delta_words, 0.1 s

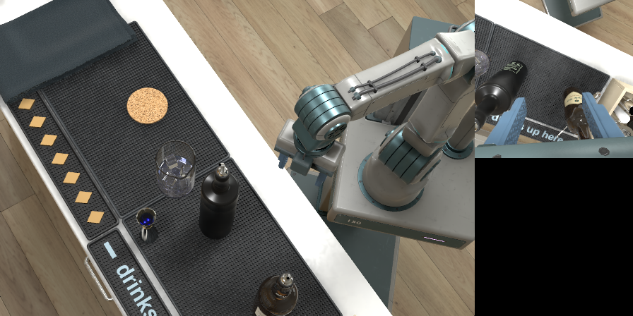R 200 1192 503, 1 100 -2, 89 -2 -46, 64. Camera 1571, 6 91 40, 100 -7 0

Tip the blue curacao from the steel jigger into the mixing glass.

R left 7 down 8 away 36 tipnear 1 cw 10 tipright 1
